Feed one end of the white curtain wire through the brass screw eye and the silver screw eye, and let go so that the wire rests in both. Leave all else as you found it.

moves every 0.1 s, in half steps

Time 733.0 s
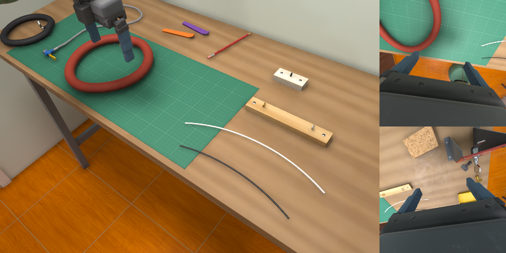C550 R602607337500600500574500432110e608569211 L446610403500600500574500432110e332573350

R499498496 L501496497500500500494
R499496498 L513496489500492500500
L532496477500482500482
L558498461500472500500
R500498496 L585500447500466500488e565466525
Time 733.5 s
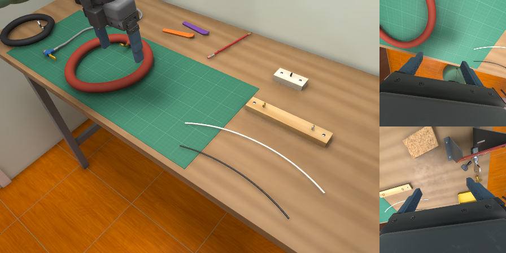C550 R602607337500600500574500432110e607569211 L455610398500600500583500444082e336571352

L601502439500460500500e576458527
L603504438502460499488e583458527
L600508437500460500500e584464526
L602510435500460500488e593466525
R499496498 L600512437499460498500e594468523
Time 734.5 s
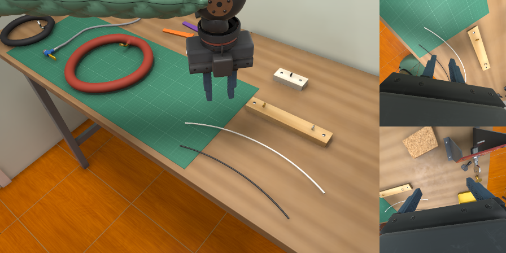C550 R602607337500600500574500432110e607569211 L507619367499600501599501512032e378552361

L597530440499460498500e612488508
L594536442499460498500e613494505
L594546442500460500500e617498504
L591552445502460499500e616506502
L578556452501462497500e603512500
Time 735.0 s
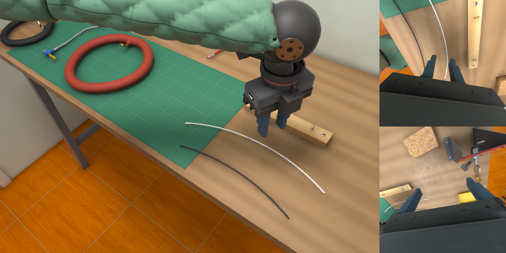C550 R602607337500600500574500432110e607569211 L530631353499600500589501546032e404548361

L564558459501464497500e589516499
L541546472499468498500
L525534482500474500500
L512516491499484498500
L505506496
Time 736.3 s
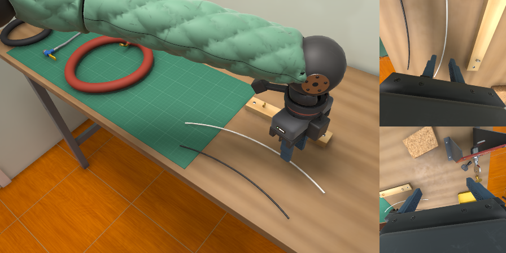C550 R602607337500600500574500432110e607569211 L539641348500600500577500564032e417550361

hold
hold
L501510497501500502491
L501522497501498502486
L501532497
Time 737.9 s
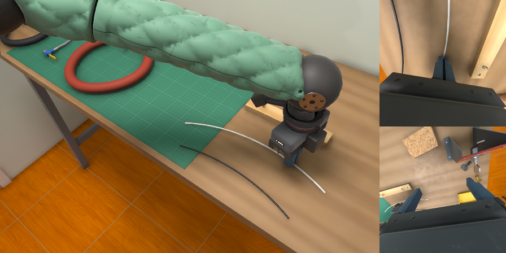C550 R602607337500600500574500432110e607569211 L539649348500600501576500565003e419553361

hold
L495482504
L490466512
L476454528500496500500
L464452546500492500500e465496502
L449456564500488500500e453500505
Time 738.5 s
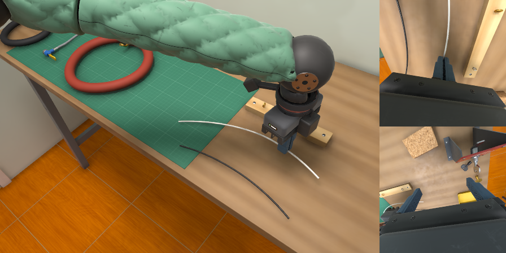C550 R602607337500600500574500432110e607569211 L535641354500600501575500567003e412551362

L442468575500486500500e449506506
L440480580500486500500e450514508
L440486580500488500500e454518509
L439492582500488500500e456522508
L439496582501486502500e462522508
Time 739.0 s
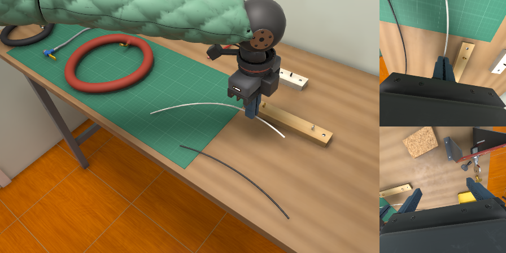C550 R602607337500600500574500432110e607569211 L520637375500600500567500575003e396552363

L443498581501486502500e470524507
L446498584500488500500e477522506
L455502581502488499500
L470506573502488499500
L493512556503488501500
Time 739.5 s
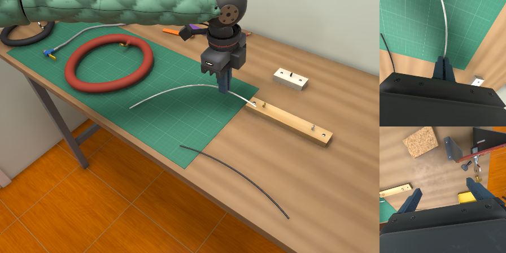C550 R601607337500600500574500432110e608569211 L507638396500600500557500582003e386557364

L514516533501490502500
L522514509501492502500
L516508496502494499500
hold
hold
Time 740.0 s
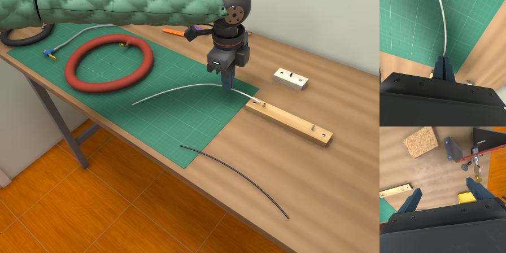C550 R602608337500600500574500433110e608569211 L511641400500600501552500585003e391558365

hold
R501498497
hold
hold
L500496496
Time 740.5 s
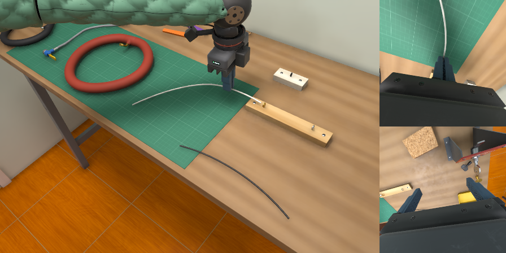C550 R602608337500600500574500432110e608569211 L511641400500600500552500585003e391558365

hold
hold
L501496497
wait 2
L500498496
L504500494
L507498491
L509496490e529502502
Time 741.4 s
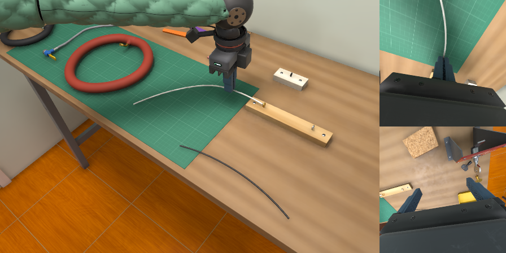C550 R601607337500600500574500432110e607569211 L512642399500600500552500585003e392558365

L508496488e529502502
L510498486e529504502
L516498481e533506503
L523498476
L534498470
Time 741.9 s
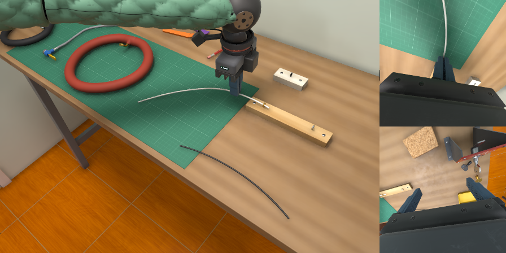C550 R602607337500600500574500432110e607569211 L515642395500600500552500585003e395557364

L540500464
L544500462
L542498465e558502500
L534496472e551502500
L525494480e540504500
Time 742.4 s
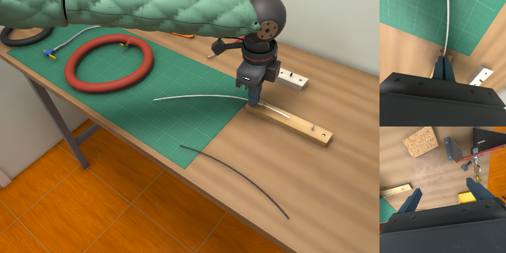C550 R602607337500600500574500432110e607569211 L526643387500600501552500585003e404556364

L511496489
hold
hold
hold
L501496497
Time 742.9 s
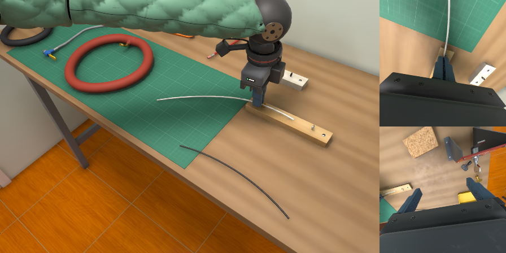C550 R602607337500600500574500432110e607569211 L527643386500600500552500585003e405555364

L501496497500500500523
hold
hold
hold
hold
hold
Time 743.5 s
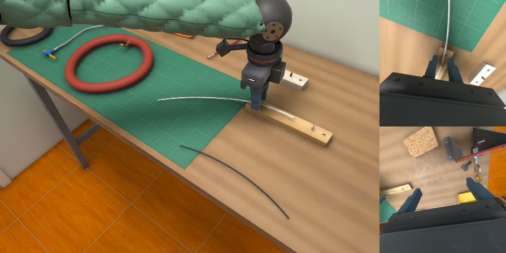C550 R602607337500600500574500432110e607569211 L527643386500600500552500585026e406556364

L508496493500502500500
L522498483500506500500
L531500476500508500500
L530500476500508500500
L520500484500506500500
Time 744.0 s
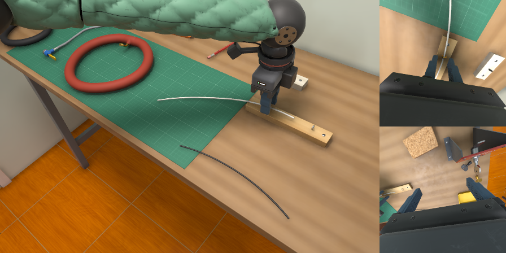C550 R602608337500600500574500432110e607569211 L533643383500600500557500582026e410556364

L508498493
hold
hold
hold
L499496498500500500474
hold
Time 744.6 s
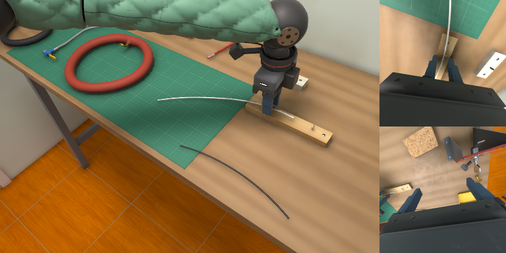C550 R602607337500600500574500432110e607569211 L533643382500600500557500582023e411556364

hold
hold
hold
hold
L507496491503500501500
L522496479504500505500e550494492
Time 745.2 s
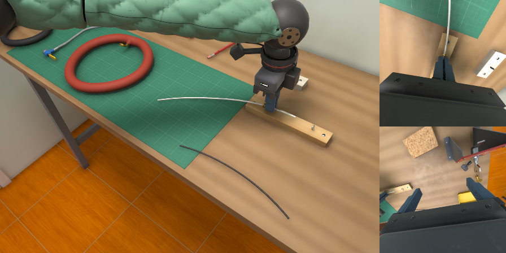C550 R601607337500600500574500432110e607569211 L534643382500600501557500582002e411556364

L531496469505502507500
L533496468505502509500
R500498496 L522498479
L511498489
hold
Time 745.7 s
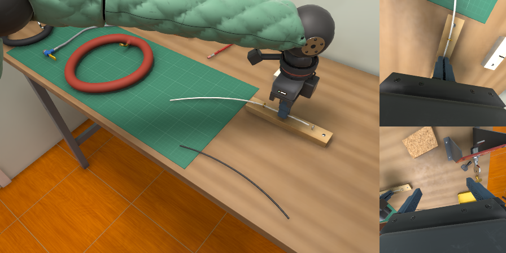C550 R602608337500600500574500432110e607569211 L540643377495600503558500582002e420553361

R497494499
L499496498
hold
L502496495
L505496492
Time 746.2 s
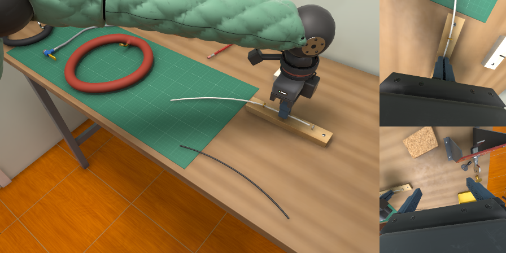C550 R602607337500600500574500432110e607569211 L540643376495600503558500582002e421553361

R499498496 L507496491
R500498496 L508498488
L510498488
L513498484
L517496483
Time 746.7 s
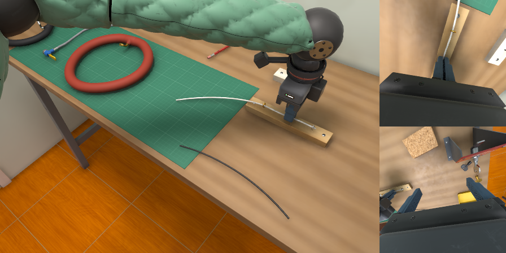C550 R602607337500600500574500432110e607569211 L543644374495600503558500582002e423553361

L523496476
L532496471e552506491
L532496471
L525494476
L512496485
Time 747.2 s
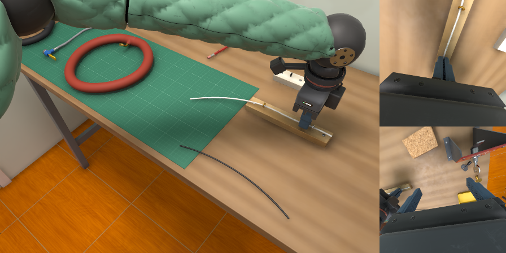C550 R602608337500600500574500432110e608569211 L550643368495600503558500582002e430552359

R497496499 L504496494
hold
hold
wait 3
L497498499
hold
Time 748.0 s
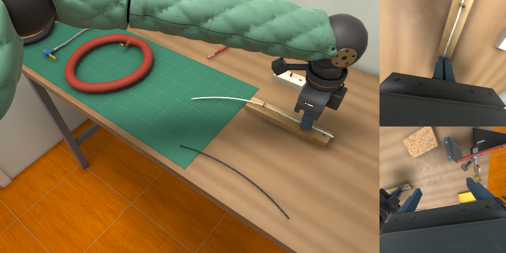C550 R602607337500600500574500432110e607569211 L550643368495600503558500582002e430552359

hold
hold
L499496498501500502524
hold
hold
hold
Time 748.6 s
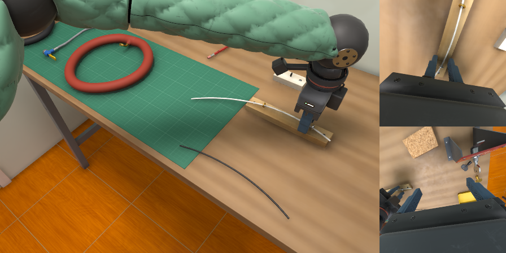C550 R602607337500600500574500432110e607569211 L550643368494600503558500582026e431552359

L499488498501500497504
L499476498
L497456499499500496508
L496440500497500497500
L493428503496500495506e494488496
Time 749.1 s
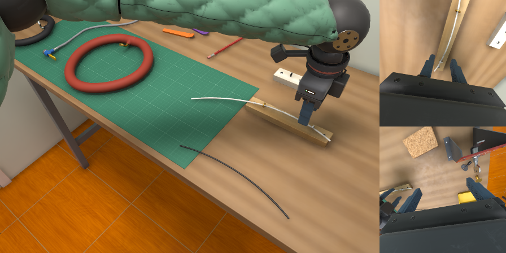C550 R602607337500600500574500432110e607569211 L550636368497600503558500582038e428550359

L491428503497500497500
L489430506497500497500
L489444506497500497500
L491460505
hold
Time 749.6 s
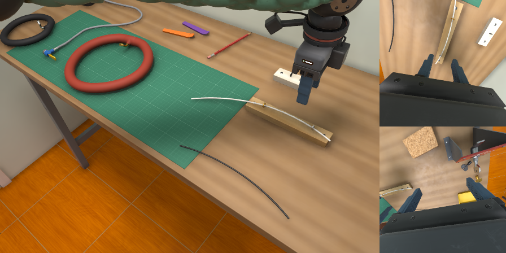C550 R602607337500600500574500432110e607569211 L548621370500600500558500582044e422546358

hold
hold
hold
L499496498
hold
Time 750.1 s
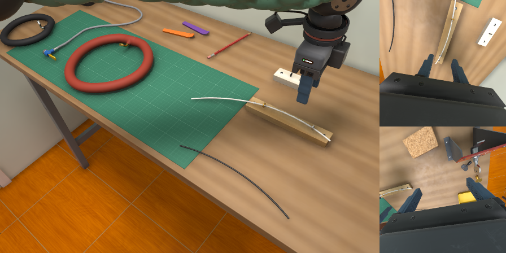C550 R602607337500600500574500432110e607569211 L548621370500600500558500582044e422546358

hold
hold
hold
hold
hold
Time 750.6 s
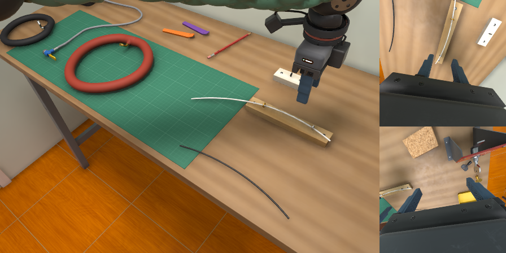C550 R602607337500600500574500432110e607569211 L548621370500600500558500582044e422546358

done
